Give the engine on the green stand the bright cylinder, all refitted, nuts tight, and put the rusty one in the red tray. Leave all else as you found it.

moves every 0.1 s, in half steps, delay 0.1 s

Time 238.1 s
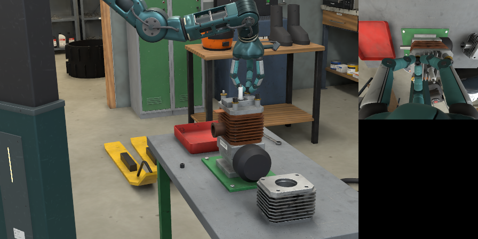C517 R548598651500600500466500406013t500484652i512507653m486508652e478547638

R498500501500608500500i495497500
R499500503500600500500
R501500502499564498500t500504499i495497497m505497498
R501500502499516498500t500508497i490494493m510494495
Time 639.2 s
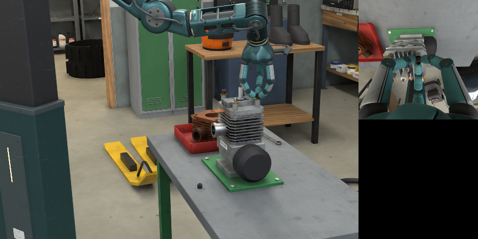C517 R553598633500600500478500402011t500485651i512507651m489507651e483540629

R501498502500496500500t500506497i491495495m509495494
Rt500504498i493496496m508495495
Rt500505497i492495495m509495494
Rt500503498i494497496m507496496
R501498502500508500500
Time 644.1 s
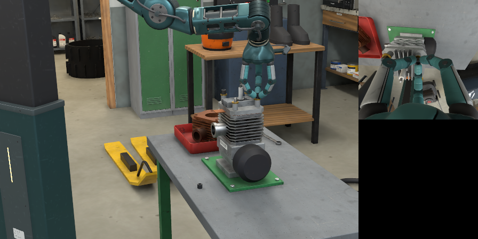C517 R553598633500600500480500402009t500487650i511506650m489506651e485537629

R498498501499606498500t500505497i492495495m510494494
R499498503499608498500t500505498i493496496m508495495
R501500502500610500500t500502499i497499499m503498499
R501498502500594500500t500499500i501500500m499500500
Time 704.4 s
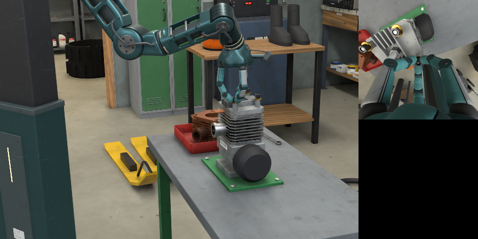C517 R536599626499600500431500427009t500487652i511506651m489506653e463558630

R500498500499594498500t500499500i501500500m499500500
R500498500500516500500i501501500m499501500
R500500500500436500500t500498500i502501500m499501500
R500502500500398500500t500497500m498501500
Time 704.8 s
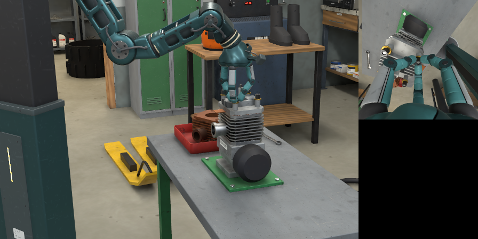C517 R536598626500600500404500473012t500486652i513507652m487507653e458562634

R500500500500390500500t500502500i499500501m504498499
R500500500500390500500t500504500i498499501m506497499
R500500500500400500500t500502501i497498501m501499500
R502498499503438501500t500498500i498499500m500500499
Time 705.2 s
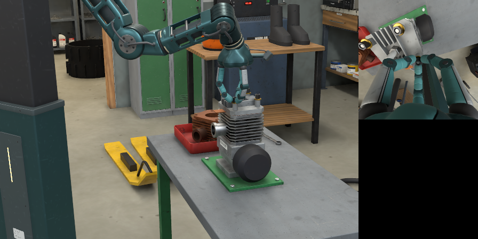C517 R536599626500600499452499412013t500486652i513507652m488507653e465556628

R502500499501484502500t500504498i495497497m508496496
R500500500500542500500t500509496i490494494m513492493
R498500501500588500500t500511495i488493492m516491491
R500500500500606500500t500508496i491495494m513492493
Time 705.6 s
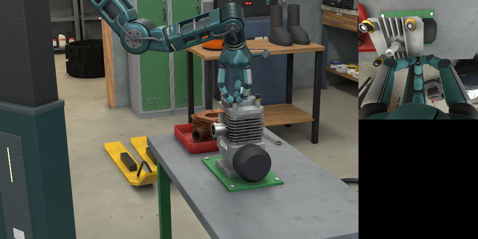C517 R536599626500600500465500406009t500487652i510506652m488507653e467554627

R500500500500608500500t500506497i493496496m510494495
R498500501499610498500t500502499i498499499m503498498
R501500502499594498500t500499500i501500500m499500500
R501500502500516500500t500499500i501501500m499501500
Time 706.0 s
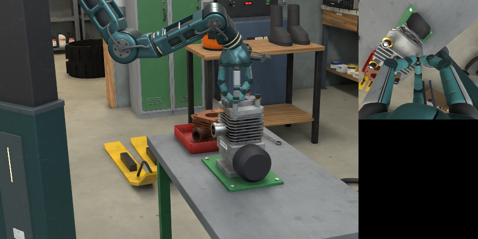C517 R536599626500600500408500462009t500487652i511506652m489507653e458561633

R501500502500436500500t500498500i501501500m499501500
R500500500500398500500t500497500i501501500m498501500
R500500500500390500500t500502500m504498499
R502500499500392500500t500504500m505497499
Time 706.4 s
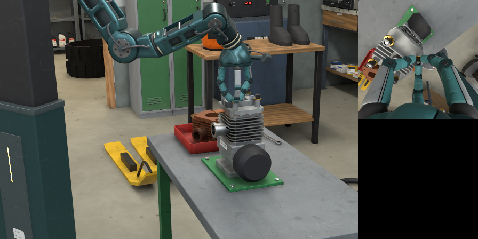C517 R536599626500600500421500439014t500485652i513508652m487508653e461560631

R502498499500400500500m501499499
R500498500503436501500t500502498i496498498m505497497
R500500500501484502500t500506496i491495495m511494493
R501500497500542500500t500509494i486492492m516491490
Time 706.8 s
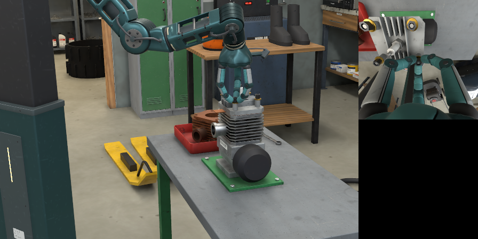C517 R536599626500600500477500403011t500487652i513507652m488507653e469553627

R499500498500588500500t500506497i492495496m511494494
R500498500500608500500m512493493
R500498500498610501500t500505498i494497497m509495495
R500498500499608498500t500502499i497499498m503498498
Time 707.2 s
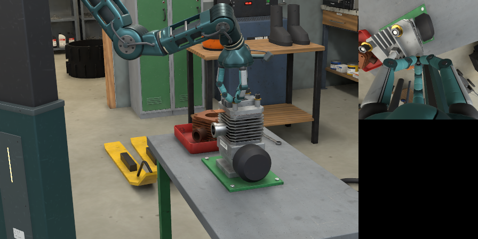C517 R536599626499600500431500428009t500488651i511506651m489506652e462558630

R500498500499594498500t500499500i500500499m499500500
R500498500500516500500i501500500
R498500501500434500500t500498500i501501500m499501500
R500500500500398500500
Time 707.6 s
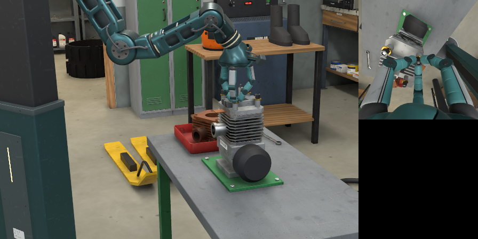C517 R536599626500600500404500473012t500486651i512507651m487507652e458562634

R502500499500392500500t500498501i502501501m502499500
R500500500500392500500t500498501i502501501m504498500
R500500500503400501500t500501499i498499499m504498498
R501498502503436501500t500507497i492495496m509495495
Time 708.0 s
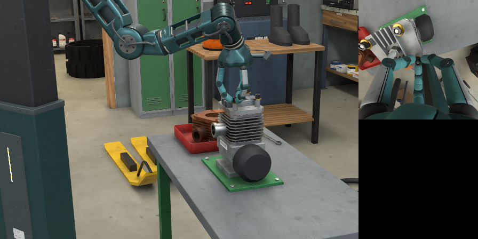C517 R536599626500600499452499412015t500484652i514508652m487507653e465556628

R502500499500484500500t500511495i487492493m513492491
R500500500500542500500
R500500500500588500500
R500500500500606500500
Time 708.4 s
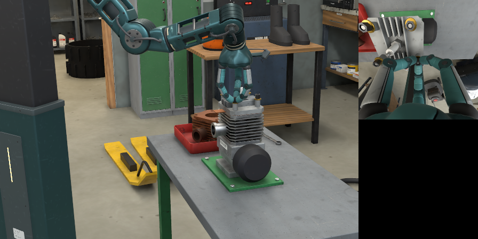C517 R536599626500600500465500406008t500487651i510506650m489506651e467554627

R500500500500610500500t500506497i492496495m510494494
R500500500500610500500t500502499i497498498m503498498
R501498502499594498500t500499500i501500500m499500500
R501498502499516498500t500499500
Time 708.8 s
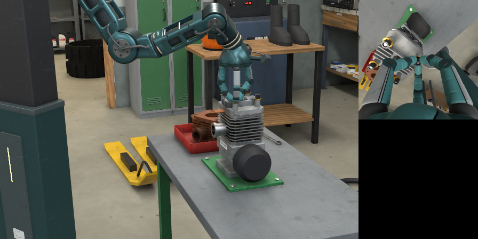C517 R536599626499600500408500462009t500487651i511506650m489507652e459561633

R500500500500434500500t500498500i501500500m499500500
R500502500498398501500t500499500
R502500499500390500500t500497502i503502502m501499501
R502500499501392502500t500501500i498499499m505497498
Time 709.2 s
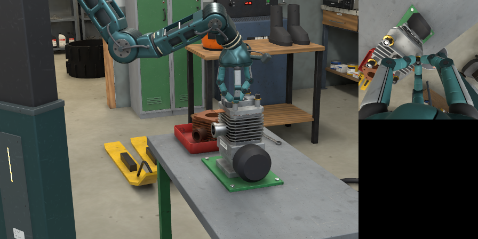C517 R536599626500600499421499439013t500485651i513507651m487508652e461560631

R500500500501400502500t500506497i492495496m510494494
R501498502502436499500t500511495i486492493m514492491
R502498499502478499500t500508496i489494494
Rt500507497i489494494m513492492
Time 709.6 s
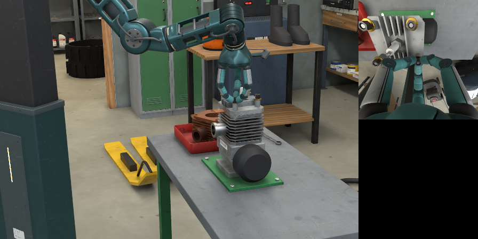C517 R536599626500600500477500403009t500487650i511506650m489506651e469553627

hold
Rt500505498i492495496m511494494
R501498502t500504498i494497496m509495495
Ri493496496
Rt500506497i491495495m511494494
Rt500507497i490494494m512493493
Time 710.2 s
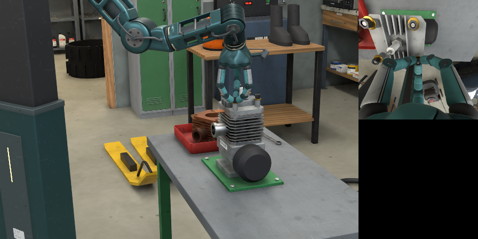C517 R536599626500600500478500402009t500487651i511506650m489506651e469553627

Rt500507496i489494493m513492492
Rt500513493i482490488m520488486
Rt500524484i469483474m533481471
R500498500500510500500t500531476i462479461m540477458
R500498500500540500500t500531476i462479461
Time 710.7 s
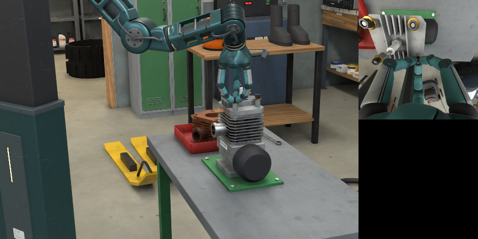C517 R536599626500600500477500403007t500488650i510506650m490506651e469553627

R500498500500568500500t500528480i465480466m537479463
R500498500499580498500t500523485i470484474m533481471
R500498500499582498500t500521487i472485477m531483474
R500498500499582498500i472485477
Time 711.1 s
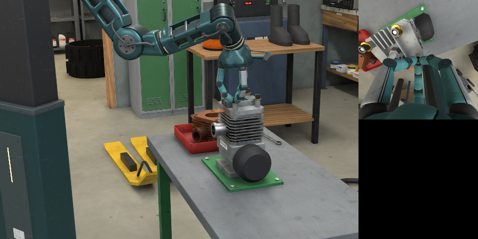C517 R536599626499600500433499426007t500488650i510506650m490506651e464557629

R500498500499580498500i472485477
R501498502499582498500
R501498502499572498500t500515492i480489487m522488485
R501496502501540497500t500503498i495497497m506497497
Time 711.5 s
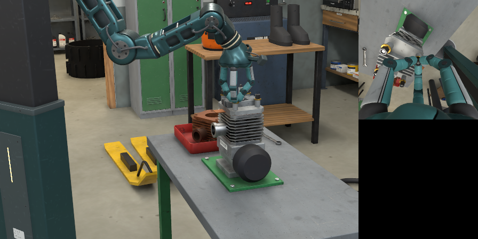C517 R536599626500600500402500478007t500488650i510506650m490506651e458562634

R501498502500512500500t500499500i501500500m499500500
Rt500499500m499501500
Rt500498499i501500499m499501499
R500500500t500498500i501501499m499501499
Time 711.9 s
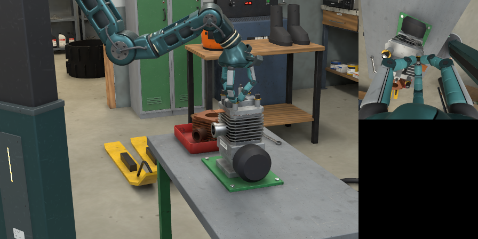C517 R536599626500600500401500489012t500486650i512507651m487507652e457562635

Rt500497500i502501499m498501499
Rt500499501
Rt500499500
Rt500498501i502501502m497502501
R498500501500486500500t500496501i503502502m497502501
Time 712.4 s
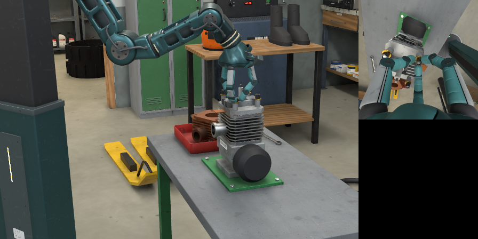C517 R536599626500600500401500489017t500484650i514508650m485508651e457562635

R498500501500444500500t500496502i503502502m497502501
R499500498501408502500m498501501
R501500497501394502500i502501501
R502500499502392499500t500503500i498499500m502499500
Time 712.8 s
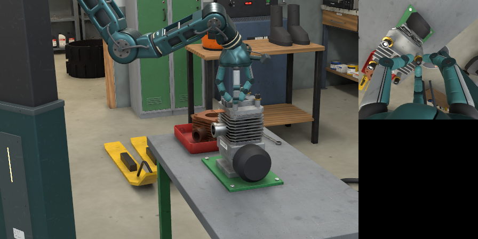C517 R536599626499600499417499444024t500479652i517510652m482510652e459561632

R502500499502392499500t500505500i496498500m504498500
R502498499502404499500t500505500
R500498500500446500500t500505500i496498500m504498500
R500500500500494500500t500505500i496498500m504498500
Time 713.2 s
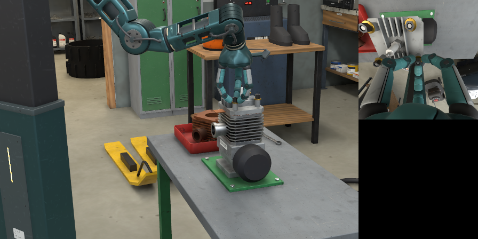C517 R536599626500600500476500403016t500485652i514508652m485509652e468554627

R500500500500540500500t500505500i496498500m504498500
R500500500500570500500t500500499i496498500m501500500
R500500500500580500500t500503499i498499499m503498499
R500500500500582500500t500519490i479488486m522487486
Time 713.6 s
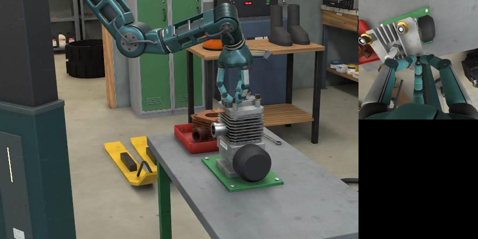C517 R536599626500600500445500416012t500486653i512507653m487508653e466556628

R500500500500582500500t500532478i465479467m537479467
R498500501499582498500t500538470i458476454m543475453
R497500502497582499500
R494498501500570500500t500523485i469482474m533481473
